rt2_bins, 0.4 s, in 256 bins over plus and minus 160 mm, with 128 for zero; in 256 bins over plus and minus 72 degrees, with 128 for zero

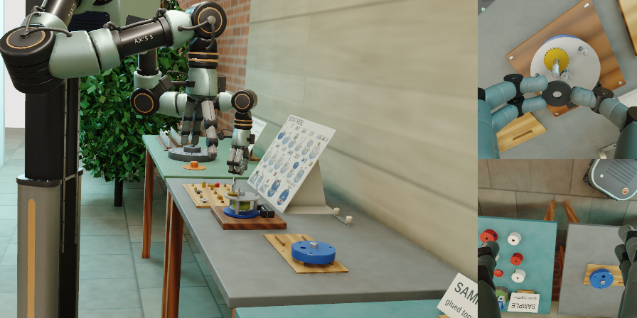R 384 -372 348, 3 0 -100, -50 87 -1, 126, tips 0 -75 146, 12 74 147, -12 74 147. L 369 304 155, -1 0 -100, 21 98 0, 22, tips 0 21 129, 12 -17 130, -12 -18 130. Base. Camera 617 -1448 519, -14 97 -18, 99 15 7

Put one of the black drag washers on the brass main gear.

0 128 128 128 128 128 128 0 128 128 128 128 128 128 128 128 128 126 128 126 128 127 128 241 128 128 128 128 128 128 128 128 128 128 128 128
